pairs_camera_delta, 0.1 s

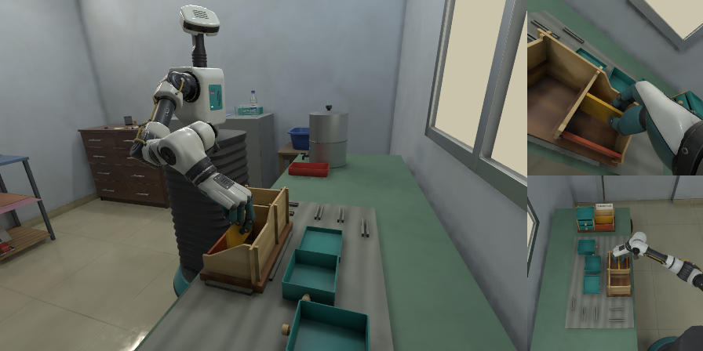R -54 119 593, 12 92 36, 93 2 -36, 1, tips 15 38 124, 24 54 126, 5 54 125, -10 38 59, -20 38 54. Base. Camera 411, -5 -95 -32

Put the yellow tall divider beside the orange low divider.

position x=+2 y=+17 z=+6 rotation rx=+0.1 ry=-0.1 rz=+0.4 grip=-1 thumb thumb_x=+2 thumb_y=+17 thumb_z=-7 index index_x=-2 index_y=-9 index_z=-3 middle middle_x=+0 middle_y=-8 middle_z=-4 ring ring_x=+0 ring_y=+0 ring_z=-1 little little_x=+1 little_y=+0 little_z=+0 | base forward=+0 left=+0 turn_left=+0.0
